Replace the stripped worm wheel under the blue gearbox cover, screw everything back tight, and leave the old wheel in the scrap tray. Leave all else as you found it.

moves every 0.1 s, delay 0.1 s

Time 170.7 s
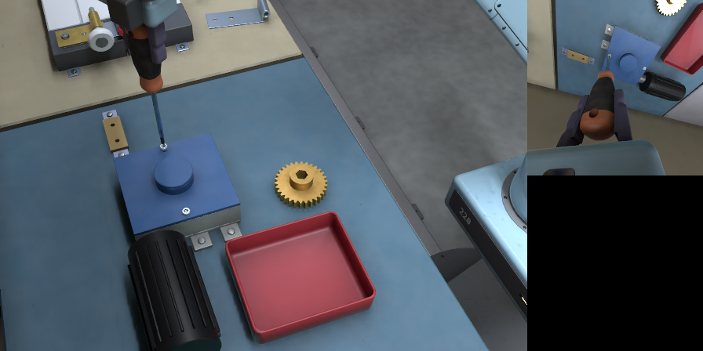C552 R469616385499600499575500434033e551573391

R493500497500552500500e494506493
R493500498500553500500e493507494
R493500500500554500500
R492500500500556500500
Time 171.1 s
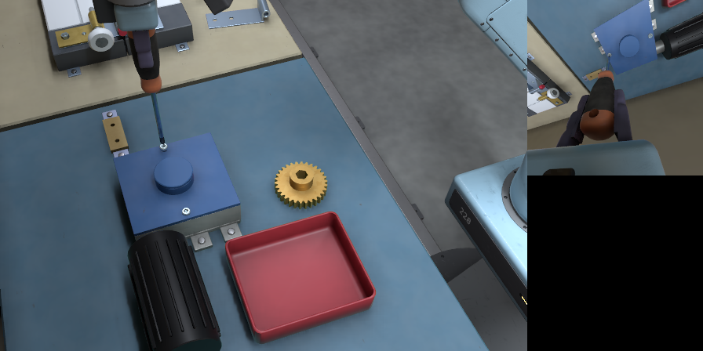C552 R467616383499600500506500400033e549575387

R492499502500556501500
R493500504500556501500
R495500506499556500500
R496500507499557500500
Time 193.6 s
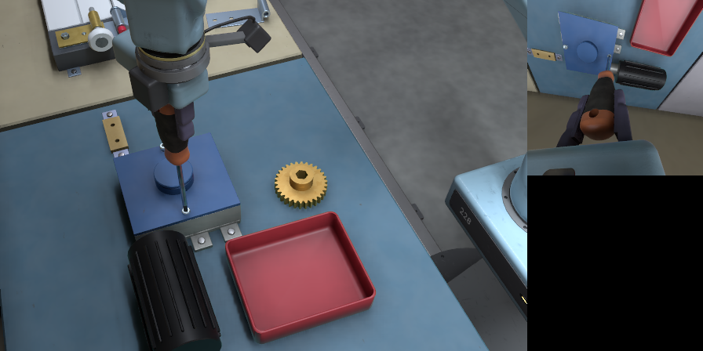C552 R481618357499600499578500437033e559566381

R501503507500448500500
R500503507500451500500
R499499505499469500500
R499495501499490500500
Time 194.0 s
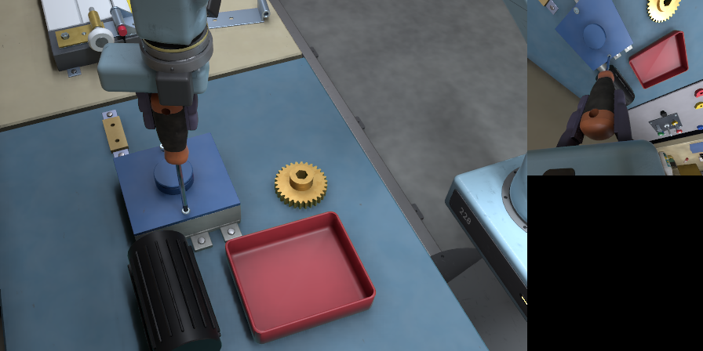C552 R481618360500600499600500504033e559566386

R499494497500516500500
R500496494500538501500
R499499493500548501500
R498500493499550501500
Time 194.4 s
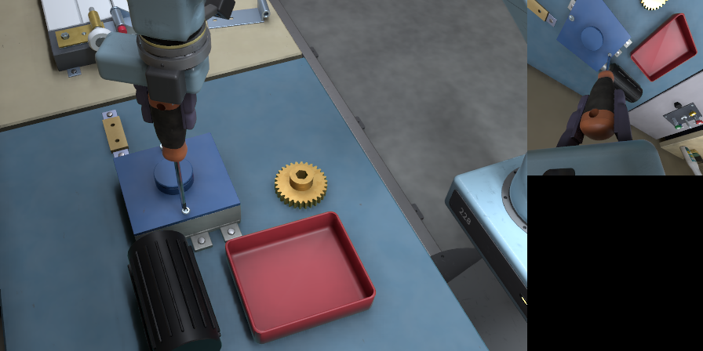C552 R481617358499600498596500471033e559566385

R496500494499551500500
R495500495500552500500
R494500495500552500500
R493499496500553500500
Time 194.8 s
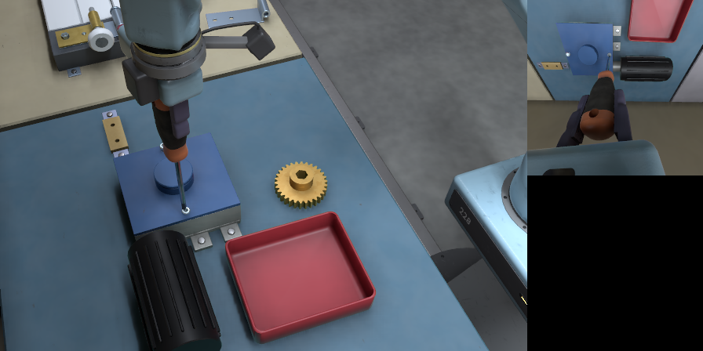C552 R479617356498600499548500412033e559566379

R492499499499554500500
R492500500499554500500
R492500502500554500500e493507493
R493500503500554500500
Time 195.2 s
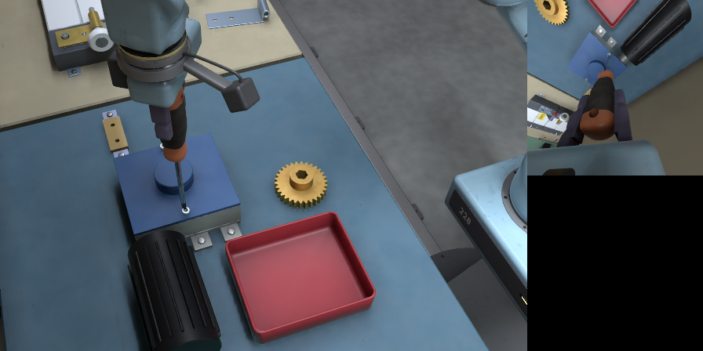C552 R476617355498600500469500405033e557569374

R493500505500556500500
R495500506499557500500
R496500507499557501500
R498499508500557501500
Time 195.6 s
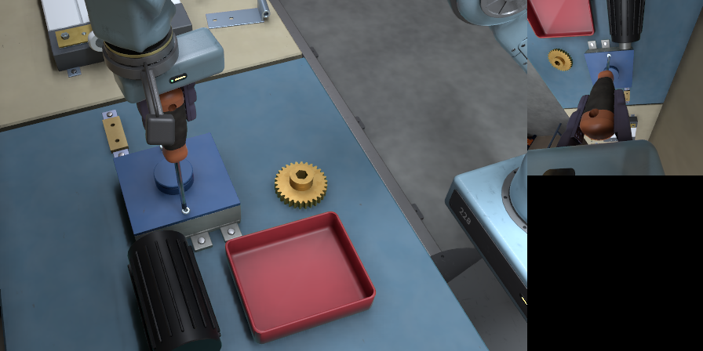C552 R473617357499600501408500461033e554572371

R499500508500557500500
R501500508499556500500
R503499508499555500500
R504500506499554500500
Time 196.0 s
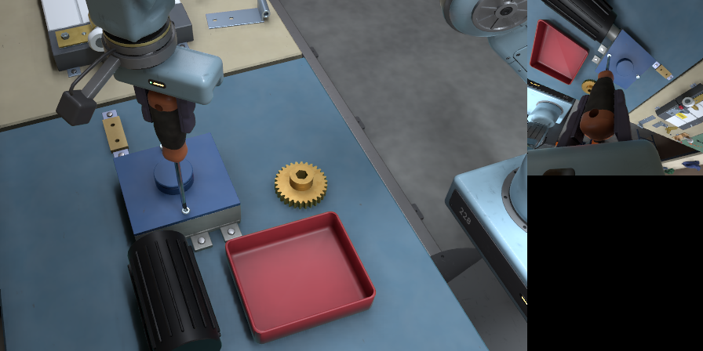C552 R473617361501600501410500543033e554573368

R505500506500554500500
R507499505500553500500
R508500503499553501500
R505503502500537501500
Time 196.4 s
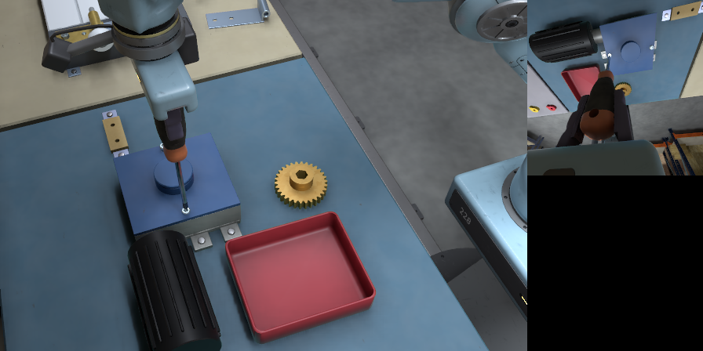C552 R475617363502600500470500596033e556572364

R502507501500515500500
R498507499500487500500
R494503498500462500500
R492503496500449499500
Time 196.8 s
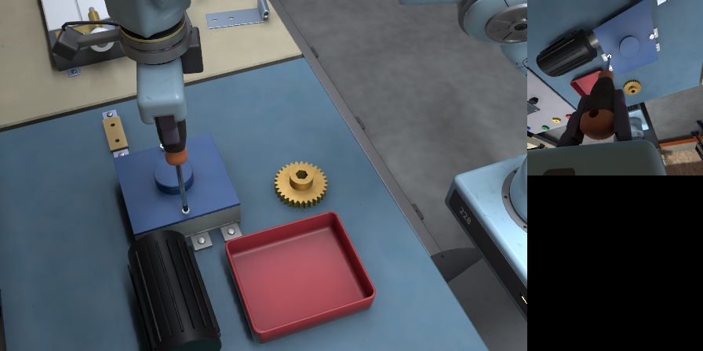C552 R476618363501600501477500597033e557571363

R493503495500445499500
R495503494500445500500
R496503493500445500500
R496503492500444500500
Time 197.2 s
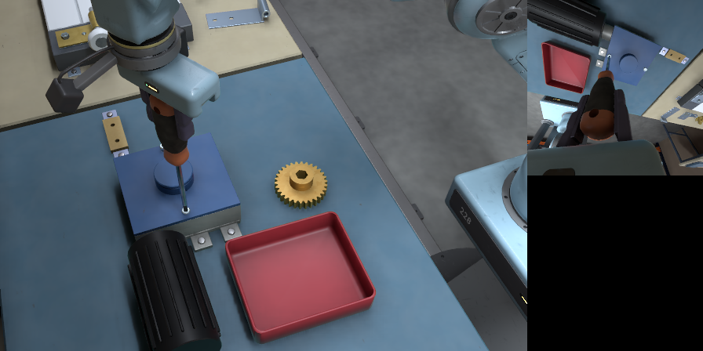C552 R473618361500600502414500551033e555572366

R498503491500443500500
R500503491500442500500
R502503491500442500500
R503503492500441500500
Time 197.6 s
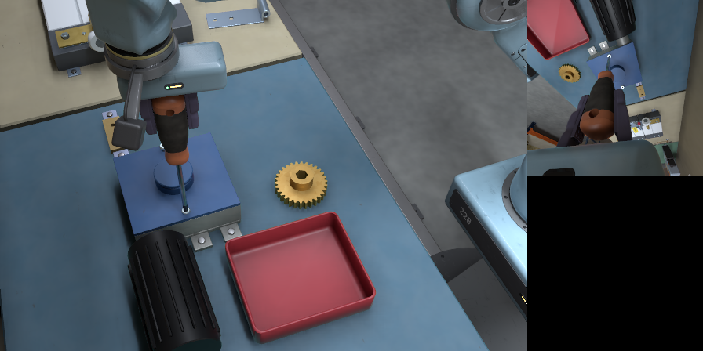C552 R473618358499600502405500469033e554572369

R504503493500442500500e504495512
R505503495500443500500e505494514
R506503497500443500500
R507503498500444500500
